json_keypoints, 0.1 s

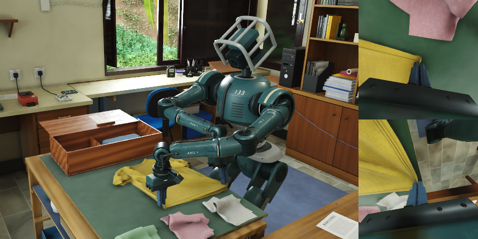R 295 187 42, 2 32 -95, -100 1 -2, 2. L 594 164 27, 0 0 -100, 100 -1 0, 3. Base. Camera 1245 1151 764, -56 -76 -32, -81 58 3
{"right": {"points": [292.3, 148.5, 156.1, 305.5, 186.6, 42.6, 283.5, 186.8, 42.2]}, "left": {"points": [594.0, 163.5, 147.4, 605.0, 163.5, 27.4, 582.4, 163.7, 27.5]}, "base": [0.0, 0.0, 0.000]}

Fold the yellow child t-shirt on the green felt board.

{"right": {"points": [292.4, 148.6, 156.1, 304.9, 186.7, 42.5, 284.0, 186.9, 42.2]}, "left": {"points": [593.9, 163.6, 149.4, 605.2, 163.6, 29.4, 582.2, 163.7, 29.4]}}
